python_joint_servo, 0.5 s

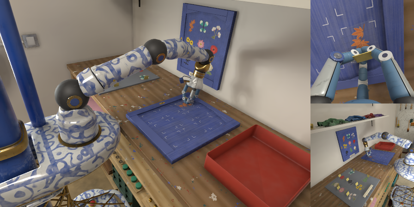R joints 9 64 17 47 -10 85 -45, 640 11 31, -27 6 -96, 66 74 -13, 0, tips 0 -6 145, 8 0 145, -4 5 145. Torso joints 494. Base. Camera -54 -630 593, 50 68 -53, 82 -58 3
arm.servo_j([0.155, 1.120, 0.292, 0.814, -0.179, 1.488, -0.784])
arm.gripper.move(0.000)
arm.move_thumb(0.000, -0.006, 0.145)
arm.move_index(0.008, 0.000, 0.145)
arm.move_middle(-0.004, 0.005, 0.145)
torso.move(0.494)
base.move(0.000, 0.000, 0.000)

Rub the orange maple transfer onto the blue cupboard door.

arm.servo_j([0.143, 1.129, 0.297, 0.807, -0.208, 1.494, -0.873])
arm.gripper.move(0.022)
arm.move_thumb(0.000, 0.012, 0.134)
arm.move_index(-0.019, -0.011, 0.125)
arm.move_middle(0.020, -0.011, 0.126)
